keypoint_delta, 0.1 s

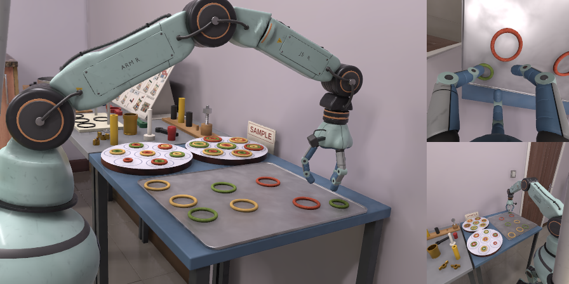R 301 355 1002, -1 100 0, -25 -1 97, 56, tips 0 -36 147, 31 18 147, -31 18 147. Base. Camera 419, 1 26 96, 100 -5 0

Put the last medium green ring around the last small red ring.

R529517486501500496502500505t500500500i500500500m500500500 B500500500
